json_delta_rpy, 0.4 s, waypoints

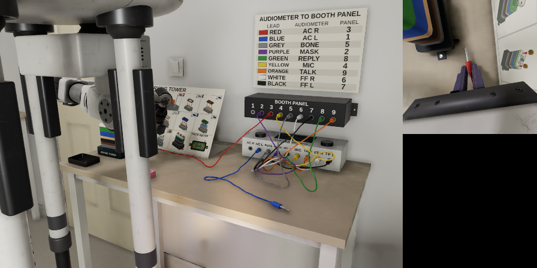R 657 289 39, -2 36 -93, 100 6 1, 12. Base. Camera -361 -603 438, 82 51 -26, 52 -85 -1

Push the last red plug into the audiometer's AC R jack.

{"arm": {"position": {"x": 14.7, "y": -77.1, "z": 18.9}, "rotation": {"roll": 0.3, "pitch": 0.4, "yaw": -25.0}, "grip": 0.00}, "base": {"forward": 0.1, "left": 0.0, "turn_left": 0.0}}
